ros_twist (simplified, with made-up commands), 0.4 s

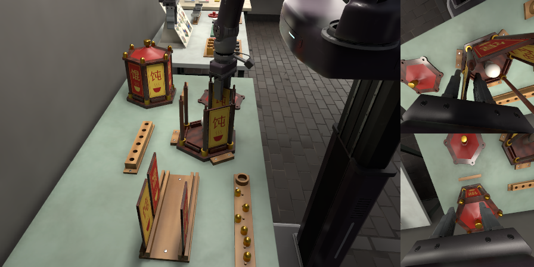R 497 -437 319, 1 0 -100, 3 100 0, 55. L 294 -166 159, 0 -1 -100, 57 82 0, 32. Base. Camera 324 734 646, 4 -80 -59, -100 -6 1

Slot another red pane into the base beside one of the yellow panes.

right_twist: {linear: {x: 0.000, y: 0.000, z: 0.000}, angular: {x: 0.00, y: 0.00, z: 0.00}}
right_gripper: {position: 0.055}
left_twist: {linear: {x: 0.012, y: 0.030, z: 0.159}, angular: {x: -0.01, y: 0.00, z: -0.07}}
left_gripper: {position: 0.035}
cmd_vel: {linear: {x: 0.000, y: 0.000}, angular: {z: 0.000}}
